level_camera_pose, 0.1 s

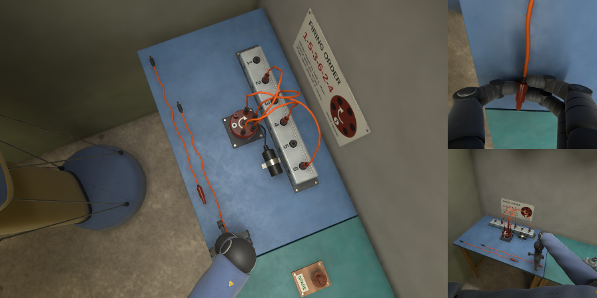R 28 1119 -159, 5 99 -12, 93 -1 36, 11, tips 0 -17 157, 15 16 158, -15 15 159. Base. Camera 1121, 0 98 18, 100 0 0
R507780210505599488593499536011t500500500i500500500m500500500 B500500500

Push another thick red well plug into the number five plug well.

R507780210505599487593500536001t500518488i500486494m500483491
